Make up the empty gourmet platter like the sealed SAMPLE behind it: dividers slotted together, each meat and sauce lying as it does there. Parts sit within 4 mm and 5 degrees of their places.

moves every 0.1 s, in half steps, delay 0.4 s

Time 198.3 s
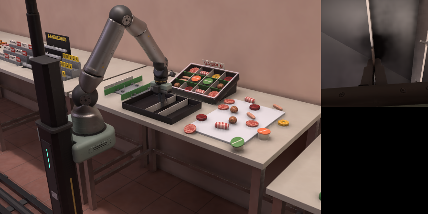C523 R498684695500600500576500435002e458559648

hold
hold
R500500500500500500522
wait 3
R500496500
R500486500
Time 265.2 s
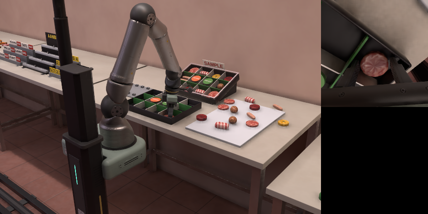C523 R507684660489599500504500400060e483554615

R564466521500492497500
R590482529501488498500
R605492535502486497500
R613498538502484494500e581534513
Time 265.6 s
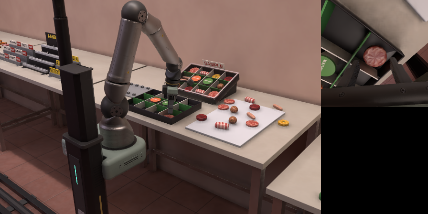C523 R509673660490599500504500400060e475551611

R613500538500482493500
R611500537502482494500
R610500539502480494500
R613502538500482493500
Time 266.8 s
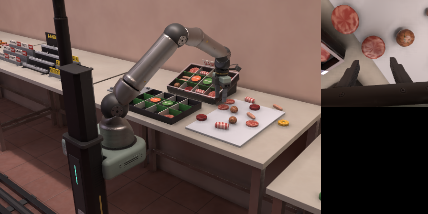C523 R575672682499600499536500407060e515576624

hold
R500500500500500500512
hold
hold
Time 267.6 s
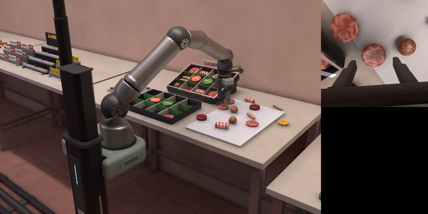C523 R577674683500600500536500407072e517579625

R499512502
R500512500
R500512500
R500510500
R500510500e507506493
R500512500e507506493
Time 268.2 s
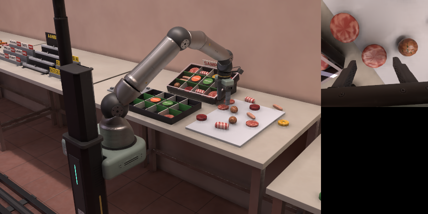C523 R577675683500600500536500407072e518579626

R500512500e504504498
R500510500e502502501
R501510498
R500510500
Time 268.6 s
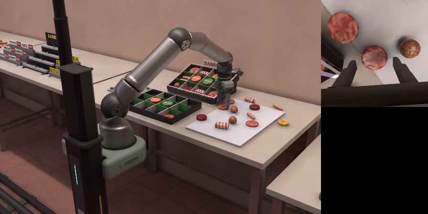C523 R577678683500600500536500407072e519581625

R499510502
R500508500
R500508500
R500510500
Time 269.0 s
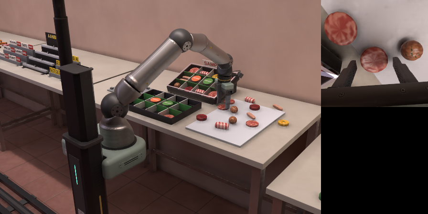C523 R577680683500600500536500407072e520581625

hold
hold
hold
R500500500500500500497
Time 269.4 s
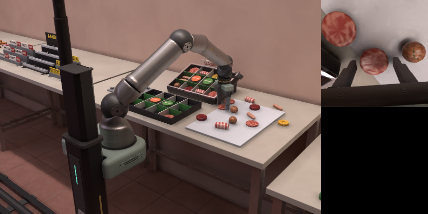C523 R577682683500600500536500407072e520582626

R500500500500500500496
hold
R500500500500500500497
hold
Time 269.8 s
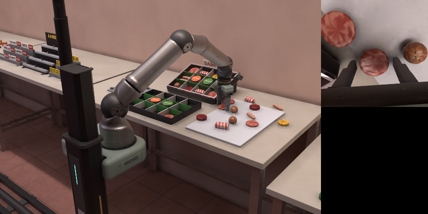C523 R577683683500600500536500407072e520583626

R500500500500500500497
hold
R500500500500500500497
hold
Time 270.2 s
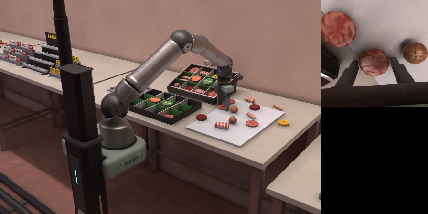C523 R577683683500600500536500407065e520583626

R500500500500500500497
hold
hold
hold
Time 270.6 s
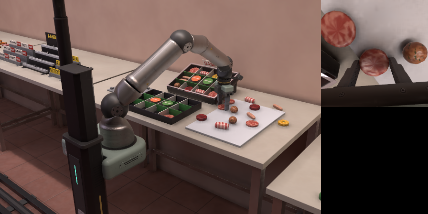C523 R577683683500600500536500407059e520583626

R500500500500500500497
R500500500500500500496
R500500500500500500509
R500500500500500500497
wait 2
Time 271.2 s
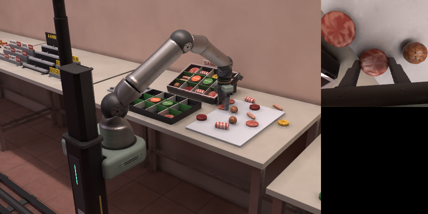C523 R577683683500600500536500407055e520583626

R500500500500500500496
R500500500500500500509
R500500500500500500497
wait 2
R500492500500500500496
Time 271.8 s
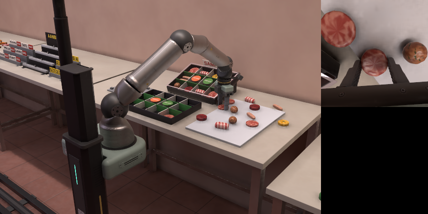C523 R577683683500600500536500407051e520583626

R500480500500500500509
R500464500500500500497
R497446500502500501509
R480444493502502501500
R454458482500504500500
R426474472500508500500
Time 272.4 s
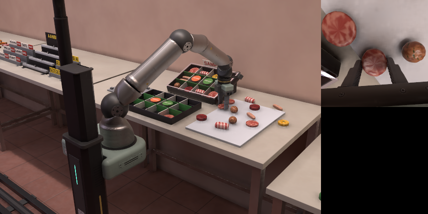C523 R577681683500600500536500407049e520582626

R404484466500512500500
R393492461500514500500
R390498461500514500500
R390500461499516502500
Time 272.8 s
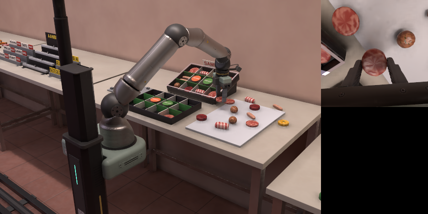C523 R572670681500600500535500406049e514574623

R390500461499516502500
R390500461499516502500
R390502461499516502500
R398506464499512502500
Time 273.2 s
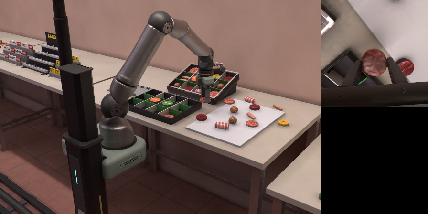C523 R550668673501600501525501403049e497561617

R408514467500508500500
R431520476500506500500
R459520485
R483516493
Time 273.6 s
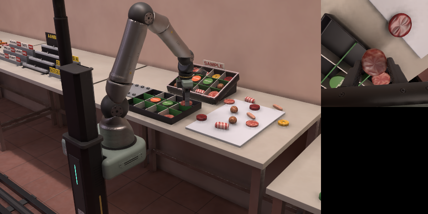C523 R525669665500600500513500401049e479552613

R496508499
R500502500
hold
hold
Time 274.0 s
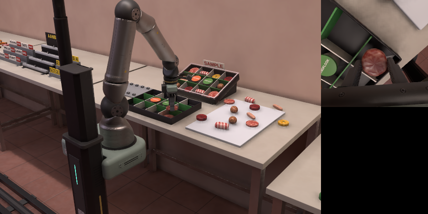C523 R510672659501600500508500400049e469549611

R500510500
R500522500
R500530500e533508506
R500530500500502500500e534510504
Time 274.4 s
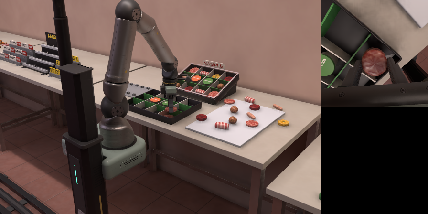C523 R509673659500600500508500400049e469549611

R500524500e524508507
R500516500e513506506
hold
hold
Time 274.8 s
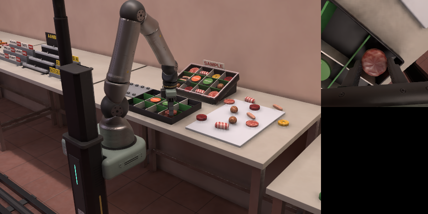C523 R509678659500600500508500400049e473550612

hold
R500500500500500500511
hold
hold
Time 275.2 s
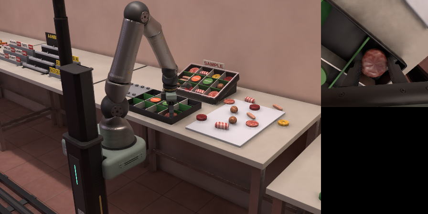C523 R509681659500600500507500400049e477552613

hold
R500492500
R500478500
R503454502
R511426505
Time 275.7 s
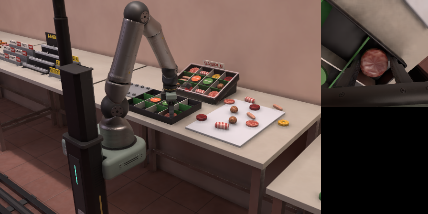C523 R509681659500600500507500400060e477552613

R533416519
R567426537
R596450551500498503500
R609476558
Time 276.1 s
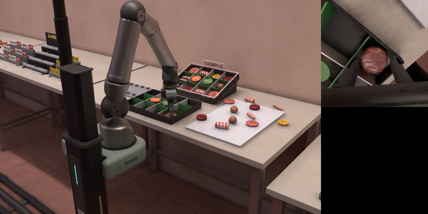C523 R510676659500600500507500400060e472550611

R614494561500498500500
R615500562
R615502562e597552537
R614502561e593560539
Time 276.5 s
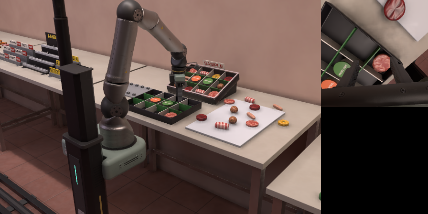C523 R523660666500600500508500400060e473550611

R614502561501498498500e586566544
R615502562e582576551
R614512561e578588556
R611530561501498498500
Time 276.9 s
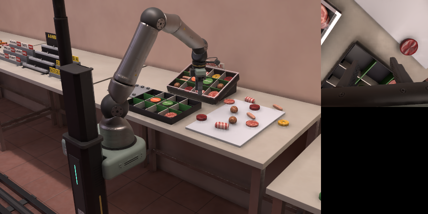C523 R548659680499600500509500400060e495560619

R592552550
R565576536
R537576521
R516558512
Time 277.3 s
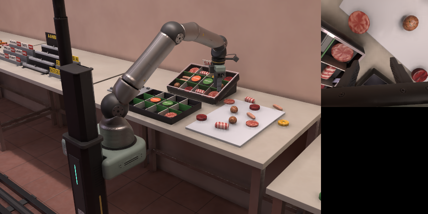C523 R573660693499600500510500400060e514577629

R505530503
R500512500
hold
hold
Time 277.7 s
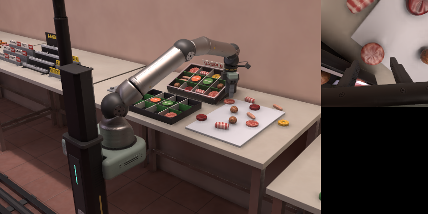C523 R588674701499600500510500401060e524597640

hold
R500500500500500500512
hold
hold
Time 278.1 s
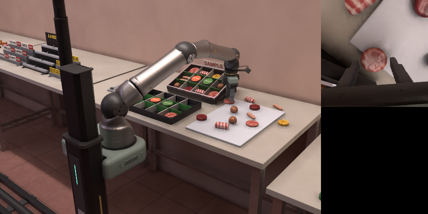C523 R588678701500600501511501401060e525598640

hold
R499502502
R499508502
R499510502498498499500
R499510502
R499510502500500500500
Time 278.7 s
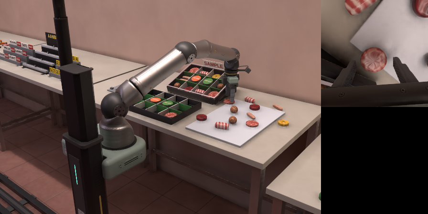C523 R588678701500600501511501401072e525598640

R500510500
R501508498
R500508500
R500508500
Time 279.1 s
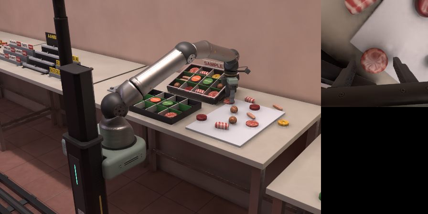C523 R588680702500600500511500401072e525599641

R500508500
R500506500
R500504500
hold
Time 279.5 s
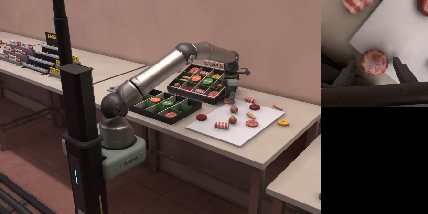C523 R588682702500600500511500401072e525600641

hold
R500500500500500500497
R500500500500500500496
hold
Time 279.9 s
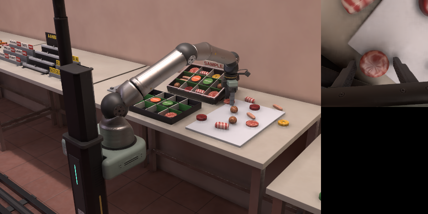C523 R588683702500600500511500401072e526600641

R500500500500500500497
hold
R500500500500500500497
hold
R500500500500500500497
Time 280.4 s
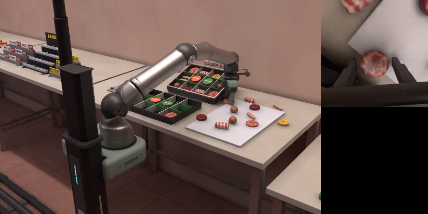C523 R588683702500600500511500401068e526600641

hold
R500500500500500500497
hold
hold
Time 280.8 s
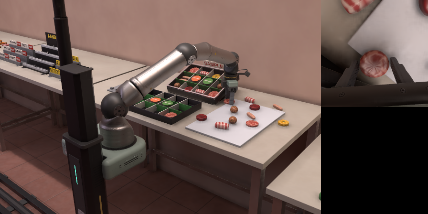C523 R588683702500600500511500401062e526600641

R500500500500500500497
hold
hold
hold
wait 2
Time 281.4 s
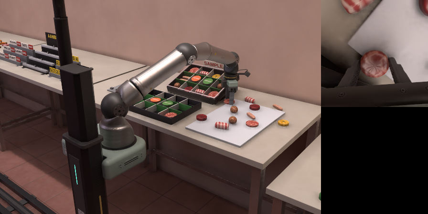C523 R588683702500600500511500401055e526600641

R500500500500500500497
R500500500500500500496
R500500500500500500509
R500500500500500500497
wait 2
R500498500500500500496
R500486500500500500509
R500468500500500500497
R500438500500500500509
R499416502
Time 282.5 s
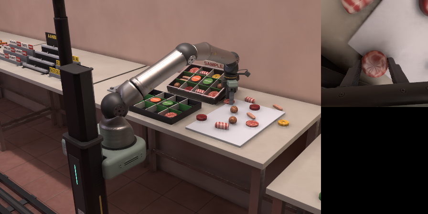C523 R588683702500600500511500401051e526600641

R490414503
R477430505
R444452514e472452488
R411474525
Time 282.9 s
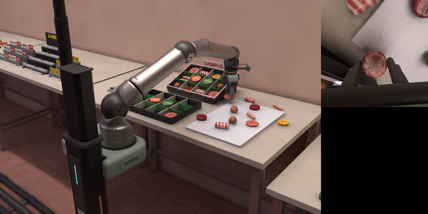C523 R588673702500600500511500401050e524597641

R391488533
R379494536
R377498535500502500500
R377500535
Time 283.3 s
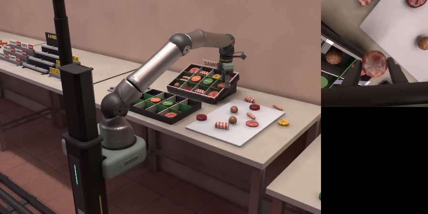C523 R579660704500600500511500401050e519589639

R377500535
R377500535500502503500e455470505
R378500534e458476507
R378500534e455478512
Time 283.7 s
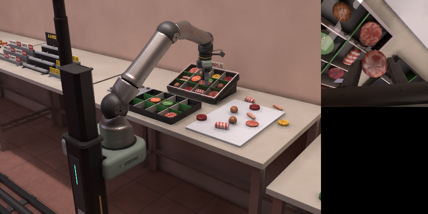C523 R553659712501600500510500401051e507576639

R377498535500500500500e454482516
R379500536500502500500e456488518
R380510535e459494523
R384522533e463500528
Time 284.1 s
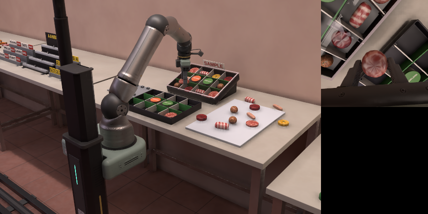C523 R526659720500600500509500400051e496569640

R407546527e476508534
R433564519e489518536
R463556511e498518528
R486538502e503514517
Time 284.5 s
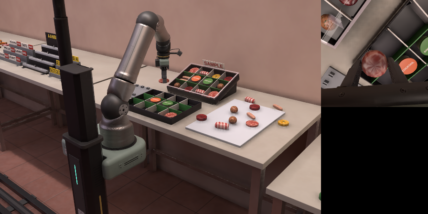C523 R499660727500600500508500400051e486566645

R499518502
hold
R500500500
hold
